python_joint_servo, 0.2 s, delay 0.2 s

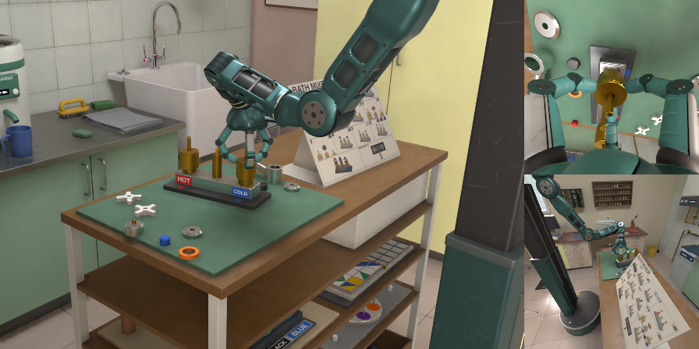R joints -8 25 82 -42 -111 -91, 507 -9 103, 0 0 -100, 9 100 0, 43, tips 0 -32 137, 25 15 137, -25 14 137. Torso joints 833. Base. Camera -417 900 568, 65 -68 -35, -71 -70 4
arm.servo_j([-0.141, 0.436, 1.426, -0.735, -1.941, -1.586])
arm.gripper.move(0.043)
arm.move_thumb(0.000, -0.032, 0.137)
arm.move_index(0.025, 0.015, 0.137)
arm.move_middle(-0.025, 0.014, 0.137)
torso.move(0.833)
base.move(0.000, 0.000, 0.000)

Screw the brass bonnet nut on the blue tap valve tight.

arm.servo_j([-0.115, 0.276, 1.678, -0.561, -1.523, -2.268])
arm.gripper.move(0.051)
arm.move_thumb(0.000, -0.035, 0.139)
arm.move_index(0.029, 0.017, 0.138)
arm.move_middle(-0.029, 0.017, 0.138)
